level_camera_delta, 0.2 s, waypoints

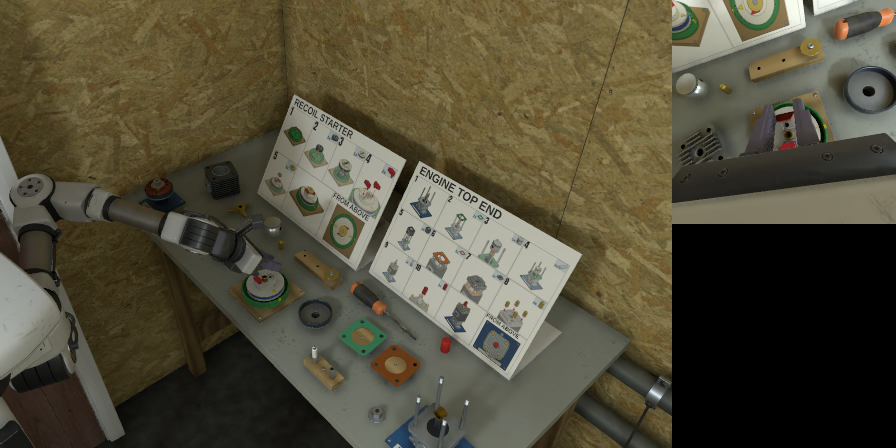R -151 959 1004, 56 72 41, 59 0 -81, 23. Base. Camera 1886, 0 64 77, 100 0 0

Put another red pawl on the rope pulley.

R497511496500491500477 B500500500
